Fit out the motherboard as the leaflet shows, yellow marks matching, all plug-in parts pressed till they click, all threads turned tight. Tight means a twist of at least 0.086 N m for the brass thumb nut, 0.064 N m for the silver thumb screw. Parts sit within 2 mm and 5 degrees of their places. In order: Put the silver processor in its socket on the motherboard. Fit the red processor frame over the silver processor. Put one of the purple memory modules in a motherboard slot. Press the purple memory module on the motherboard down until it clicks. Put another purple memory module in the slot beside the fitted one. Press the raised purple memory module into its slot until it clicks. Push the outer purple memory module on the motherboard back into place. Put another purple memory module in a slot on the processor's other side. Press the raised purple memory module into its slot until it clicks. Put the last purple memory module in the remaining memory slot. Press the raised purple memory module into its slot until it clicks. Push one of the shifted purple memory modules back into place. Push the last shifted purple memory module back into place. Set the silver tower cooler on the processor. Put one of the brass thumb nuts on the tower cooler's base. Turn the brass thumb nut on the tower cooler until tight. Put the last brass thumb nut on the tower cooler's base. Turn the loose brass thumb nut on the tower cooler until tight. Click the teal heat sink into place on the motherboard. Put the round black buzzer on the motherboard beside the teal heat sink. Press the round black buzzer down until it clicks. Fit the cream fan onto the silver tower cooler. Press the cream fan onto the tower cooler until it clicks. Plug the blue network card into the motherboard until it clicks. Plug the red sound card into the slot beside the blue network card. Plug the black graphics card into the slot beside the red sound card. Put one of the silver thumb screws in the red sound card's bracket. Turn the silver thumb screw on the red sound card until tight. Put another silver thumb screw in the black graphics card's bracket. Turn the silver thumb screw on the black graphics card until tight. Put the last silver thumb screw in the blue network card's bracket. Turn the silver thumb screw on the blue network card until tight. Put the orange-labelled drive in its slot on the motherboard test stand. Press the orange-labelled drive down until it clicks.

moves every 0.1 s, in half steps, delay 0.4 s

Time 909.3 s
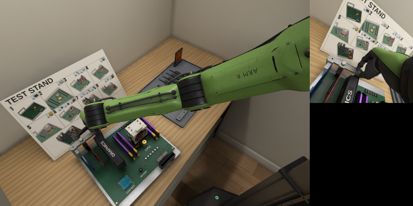C551 R436656343500600500435500576000t507537625i525552625m507545570r490541562e524590332

hold
Rt510512495i498489495
hold
Rt503499500i498502500
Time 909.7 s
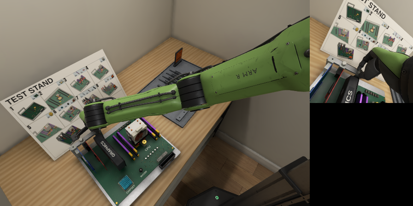C551 R436656343500600500435500576000t509535625i521554625m507545570r490541562e524590332

Rt501496500i498505500
Ri499505500
Rt496497500i503503500
Rt491501500i509499500
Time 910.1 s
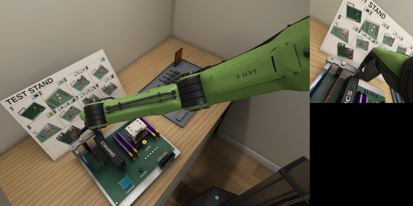C551 R436657343500600500435500576002t516533624i517557625m507545570r490541562e524590332

Rt488504500i511496500
Rt490506500i509494500
Rt497508499i502493499
Rt505510499i496490498
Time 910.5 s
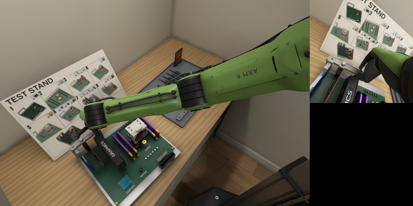C551 R436656343500600500435500576009t514529624i518561625m507545570r490541562e524590332

Rt510512498i494488496
Rt511507499i495492497
hold
Rt511507498
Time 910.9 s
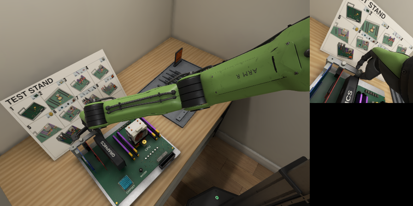C551 R436656343500600500435500576000t504537624i527554625m507545570r490541562e524590332

Ri497492497
Rt511509497i497492496
Rt511510497i496491496
Rt510511496
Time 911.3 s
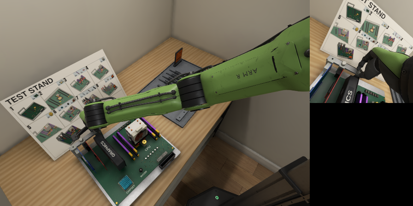C551 R436656343500600500435500576000t507537624i523553625m507545570r490541562e524590332

Rt509512496i497489496
hold
Rt503500500i498501500
Rt502497500i499504500
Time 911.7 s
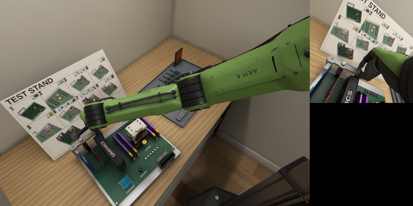C551 R436656343500600500435500576001t511534625i520555626m507545570r490541562e524590332

Rt501496499i499505499
Rt499497499i502503499
Rt493499500i507501500
Rt489503500i511497500
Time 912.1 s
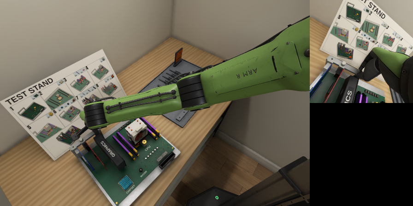C551 R436656343500600500435500576004t515532625i516558626m507545570r490541562e524590332

Rt489506500i510494500
Rt495507500i505493500
Rt502509500i498492499
Rt508511499i494489497
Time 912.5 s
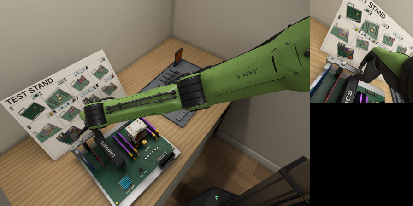C551 R436656343500600500435500576009t511529624i521561625m507545570r490541562e524590332

Rt510511498i494488496
Rt511507499i497493498
Rt511507498i497493497
Ri496493496
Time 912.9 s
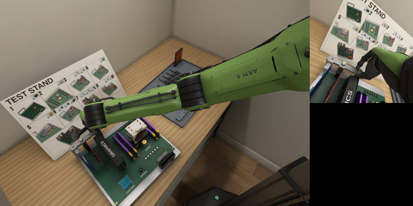C551 R436656343500600500435500576000t505537625i526552625m507545570r490541562e524590332

Rt511509497
Ri496492496
Rt511511496
Rt510512496i497490496
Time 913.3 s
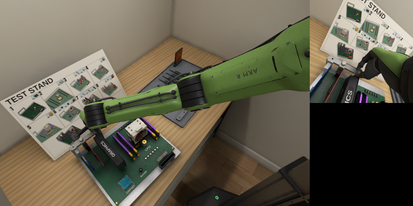C551 R436656343500600500435500576000t507536625i524552625m507545570r490541562e524590332

hold
hold
Rt503498500i498503500
Rt502495500i498505500
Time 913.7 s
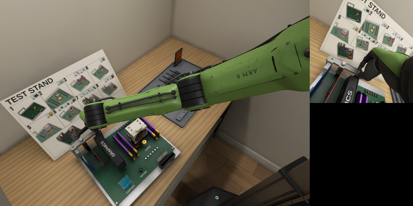C551 R436656343500600500435500576001t511534625i520556626m507545570r490541562e524590332

Rt500496499i499505499
Rt495498500i504502500
Rt490502500i509499500
Rt488505500i511495500
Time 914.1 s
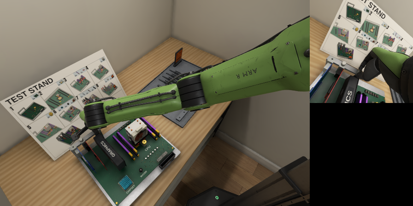C551 R436656343500600500435500576004t515532625i516558626m507545570r490541562e524590332

Rt492507500i508494500
Rt500508499i502492499
Rt507510499i496490498
Rt510511498i493488496
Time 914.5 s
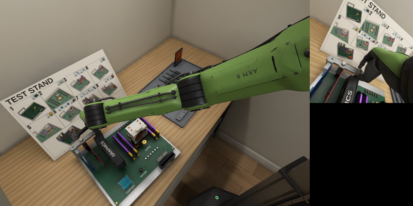C551 R436656343500600500435500576007t508530625i523560626m507545570r490541562e524590332

Rt511507499i495492497
Ri497493497
Rt511507498i497493497
Rt511509497
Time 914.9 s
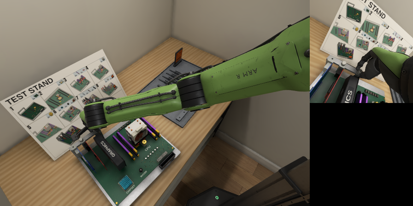C551 R436656343500600500435500576000t505537624i526552625m507545570r490541562e524590332

Ri496492496
Rt510511496i496491495
Rt510512496
Ri498489496
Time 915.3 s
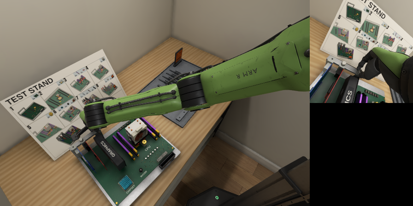C551 R436656343500600500435500576000t508536625i523554626m507545570r490541562e524590332

hold
Rt503499500i498501500
Rt502496500i499504500
Rt501495499i500505499
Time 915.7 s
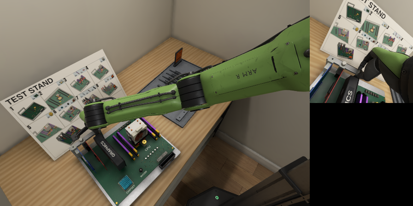C551 R436656343500600500435500576002t513534625i518556625m507545570r490541562e524590332

Rt497497500i503503500
Rt492500500i507500500
Rt488504500i510496500
Rt489507500i509494500
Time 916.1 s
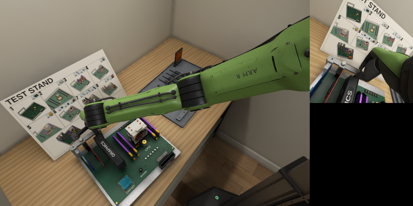C551 R436656343500600500435500576005t516532625i516559626m507545570r490541562e524590332

Rt496508499i504493499
Rt504510499i498491498
Rt510511498i494488496
Rt512507499i495491497
